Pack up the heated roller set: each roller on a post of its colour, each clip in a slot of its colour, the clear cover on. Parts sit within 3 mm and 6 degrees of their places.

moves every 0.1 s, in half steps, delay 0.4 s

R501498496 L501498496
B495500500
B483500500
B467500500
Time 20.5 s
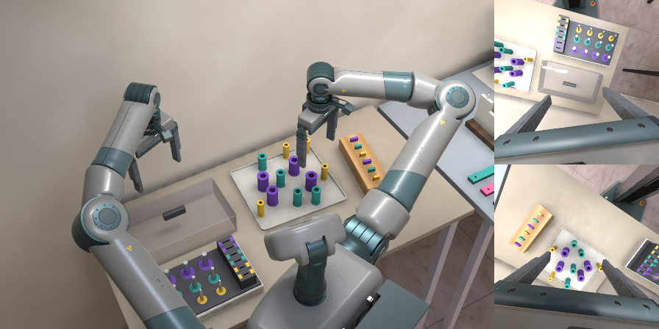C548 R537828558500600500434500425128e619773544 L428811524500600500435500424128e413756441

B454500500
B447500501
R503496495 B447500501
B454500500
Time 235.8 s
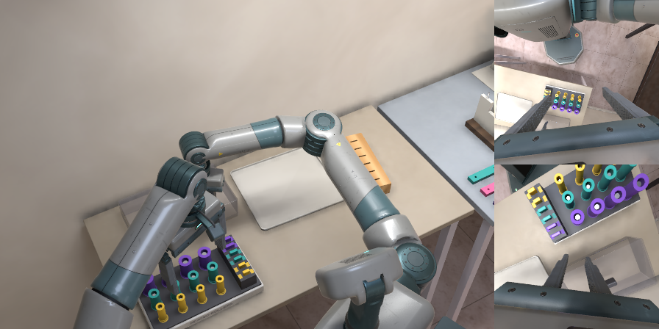C548 R453855527501600499402501521041e536794541 L463770424500600500435500424128e428734353

R461500539502546501500
R460498541502546501500
R463498540502546501500
R465498538502546501500
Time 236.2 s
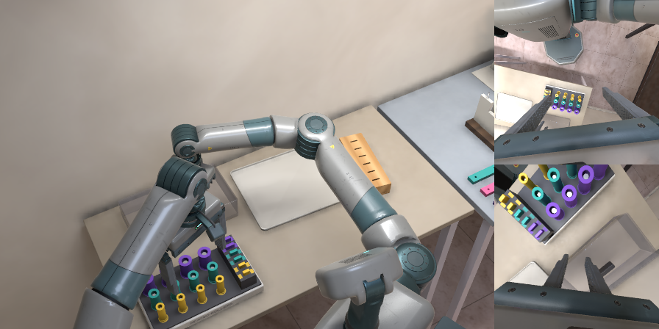C548 R447855534500600499412501547041e531794539 L463770424500600500435500424128e428734353

R466500536501544502500
R468500535501540502500
R471502532502536501500
R474502526502530501500
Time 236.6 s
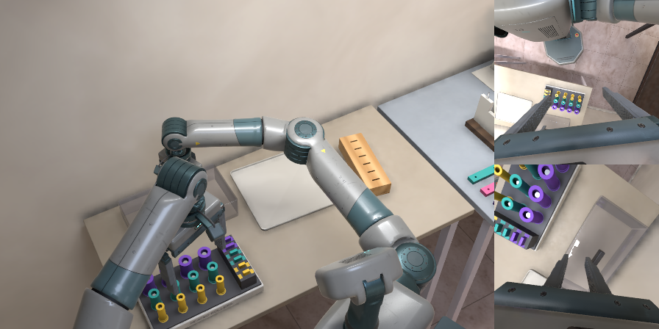C548 R440855541501600499428501570041e524794535 L463770424500600500435500424128e428734353

R480504522502526501500
R483506518502520501500
R488510515502514501500
R493512511
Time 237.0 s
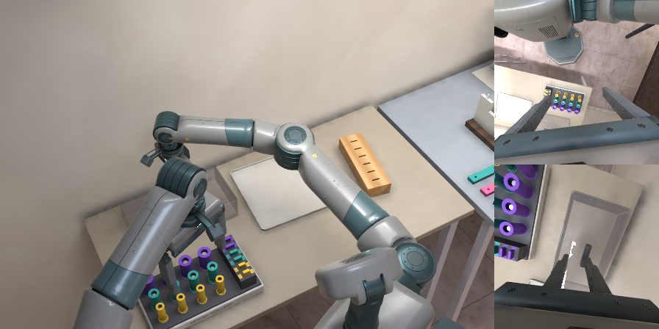C548 R434856547501600499446501584041e517795530 L463770424500600500435500424128e428734353

R497512505
R500508500
hold
hold
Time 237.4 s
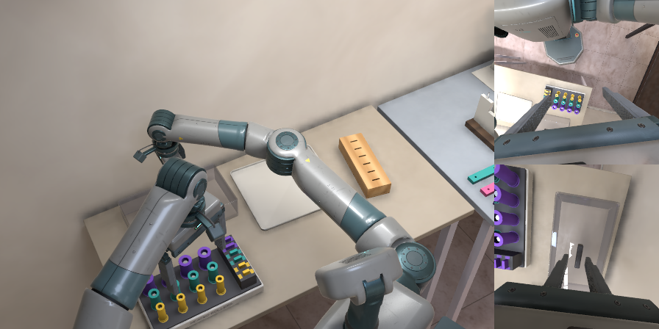C548 R431858550501600500454500589041e513796528 L463770423500600500435500424128e428734353

hold
R504508501
R503518503
R505530503
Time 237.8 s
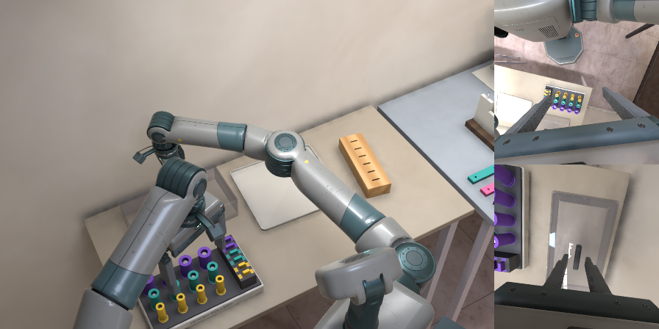C548 R431859550500600500454500589041e513797528 L463770423500600500435500424128e428734353

R504534501
R504536499
R502532499
R502522499
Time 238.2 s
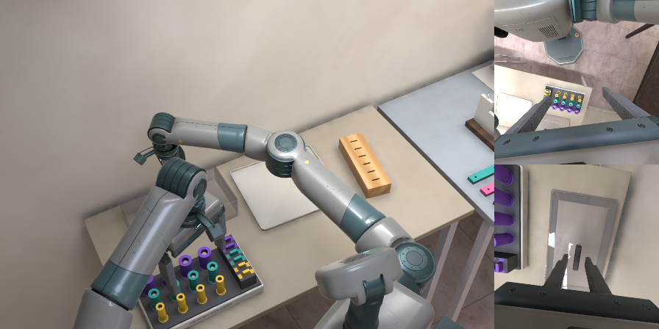C548 R431861550500600500454500589041e513798528 L463770423500600500435500424128e428734353

hold
R502504499
hold
R502500499499500502460
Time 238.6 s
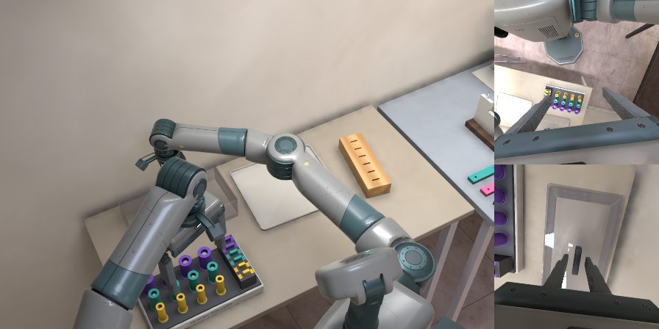C548 R431867551500600500454500589041e514802529 L463770424500600500435500424128e428734353

R502498499499500502460
R502498499500500500479
hold
R502482499
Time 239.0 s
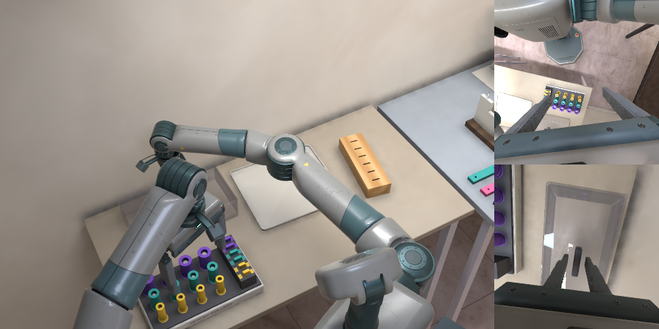C548 R431868551500600500454500589021e514802529 L463770423500600500435500424128e428734353

R502454499
R502416499
R503382497
R505366487
R510366471
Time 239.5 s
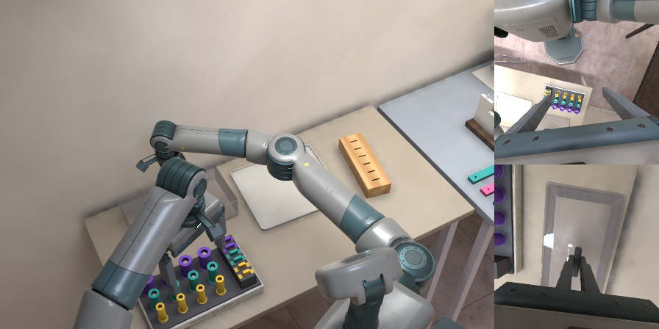C548 R431866551500600500454500589015e514801529 L463770424500600500435500424128e428734353

R517392444
R526426410e536452512
R535460381e546464522
R539480368
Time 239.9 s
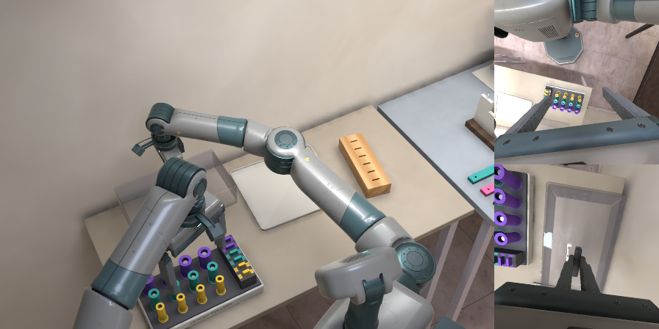C548 R432846549500600500454500589015e513790526 L463770423500600500435500424128e428734353

R540490362
R538494363
R535496367
R535496375
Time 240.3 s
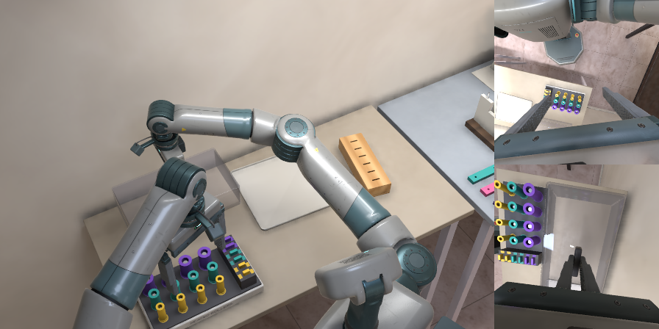C548 R436837532500600501455499589015e521783529 L463770424500600500435500424128e428734353

R532498384
R530498394
R527498406
R524498415
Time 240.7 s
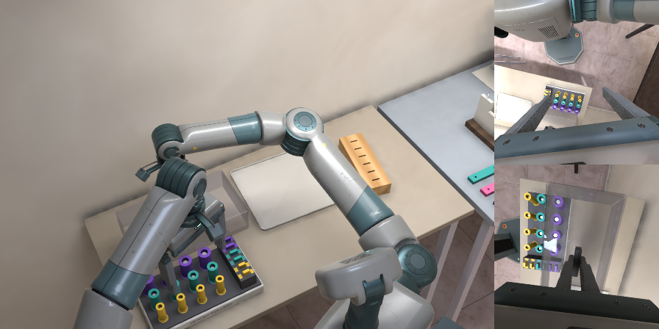C548 R442836509500600501455499589015e524780530 L463770423500600500435500424128e428734353

R522498425
R519500435
R516504448
R512508462
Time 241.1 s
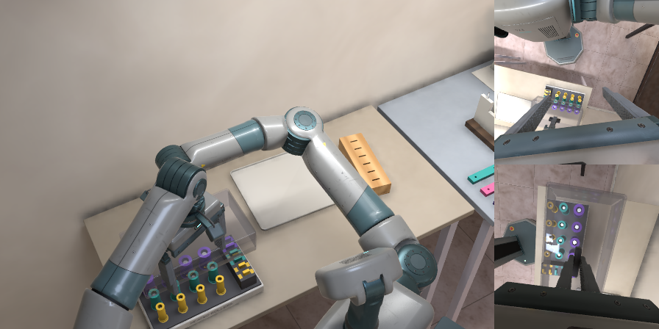C548 R446837493500600501455499589015e523778529 L463770423500600500435500424128e428734353

R508512477
R505512489
R503508495
hold
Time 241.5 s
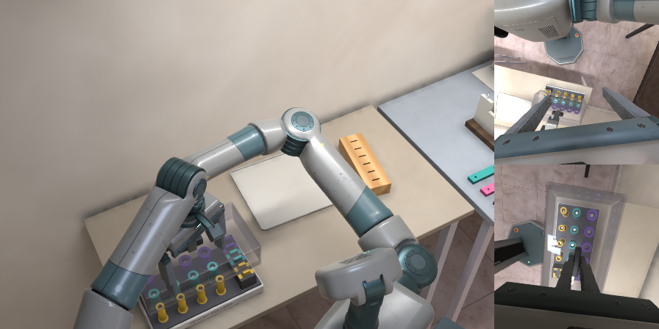C548 R449838483500600500454500589015e521778527 L463770423500600500435500424128e428734353

R502498499
hold
hold
hold
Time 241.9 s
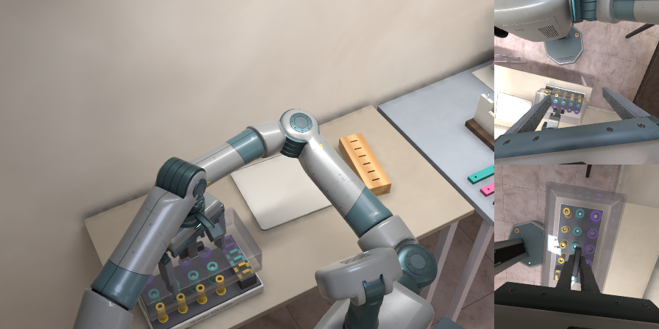C548 R449840482500600500454500589015e520779527 L463770424500600500435500424128e428734353

hold
R504496499
hold
R504496501
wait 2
R502518499
R502542499e498522508
R502564499e496534509
R502570501e494538509
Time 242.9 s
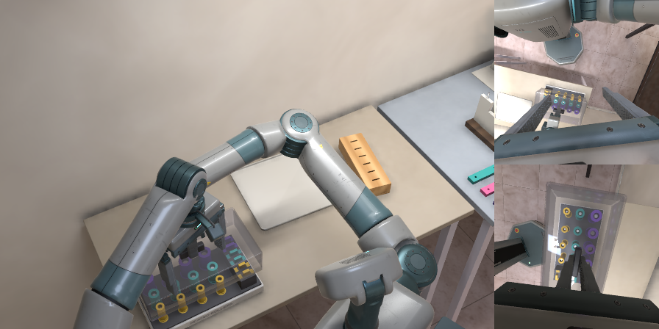C548 R449840482500600500454500589015e520779528 L463770423500600500435500424128e428734353

R504562499e496538509
R504550499e496532507
R502536499e497524505
R502528499e497520503
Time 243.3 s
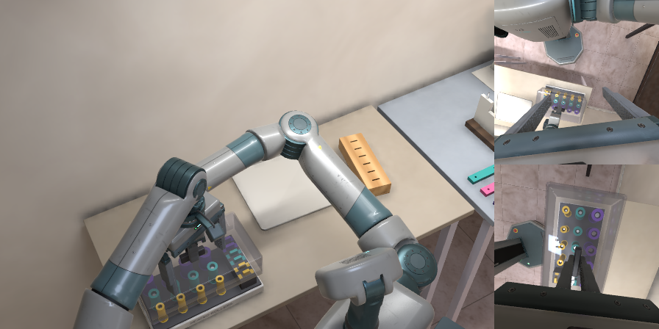C548 R449848482500600500454500589015e520784529 L463770423500600500435500424128e428734353

R502522499e499516504
R502516499e498514501
R502510501e498510501
R502502501500500500500e498504499
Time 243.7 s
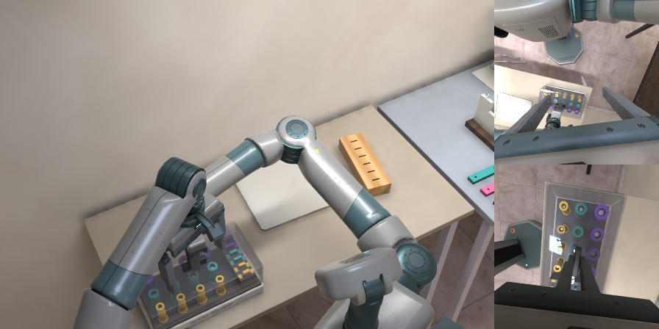C548 R449857482500600500454500589015e519788530 L463770423500600500435500424128e428734353

hold
hold
hold
hold
